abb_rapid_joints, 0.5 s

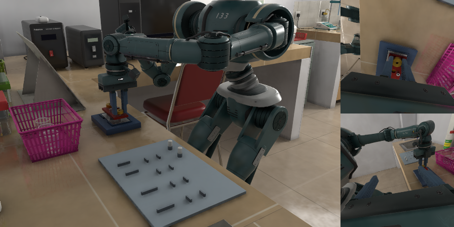R joints 11 27 16 130 -72 89 -37, 338 -153 215, 12 97 -20, 99 -12 3, 110. L joints 86 16 -86 76 -95 91 150, 524 49 68, 1 0 -100, 100 1 1, 23. Torso joints 321. Base. Camera 890 946 421, -49 -79 -36, -85 53 -1
T_ROB_R: MoveAbsJ [10.8,27.3,16.3,130.1,-71.6,89.3,-36.9], vmax, fine, tool0;
T_ROB_R: g_MoveTo 110.0;
T_ROB_L: MoveAbsJ [85.6,16.3,-86.2,75.9,-95.1,91.1,150.0], vmax, fine, tool0;
T_ROB_L: g_MoveTo 22.9;
Set_torso [321.1];
Set_base [0.0,0.0,0.0];

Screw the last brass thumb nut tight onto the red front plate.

T_ROB_R: MoveAbsJ [10.7,27.3,16.3,130.2,-71.6,89.3,-36.9], vmax, fine, tool0;
T_ROB_L: MoveAbsJ [86.4,16.3,-87.4,75.9,-94.1,90.5,89.1], vmax, fine, tool0;
T_ROB_L: g_MoveTo 17.7;
